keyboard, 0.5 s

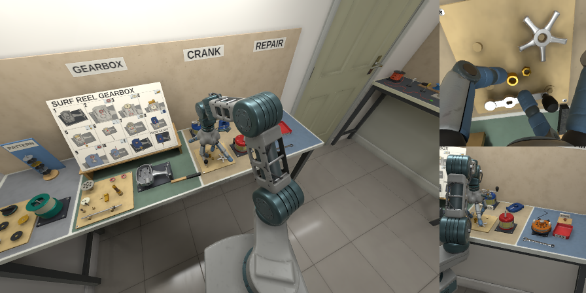R -53 624 553, 0 100 0, -52 0 -85, 28, tips 0 -24 157, 124 0 138, 0 23 157, -124 0 138. Camera 667, 0 72 69, 100 0 0

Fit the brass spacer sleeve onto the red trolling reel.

> f10 s1
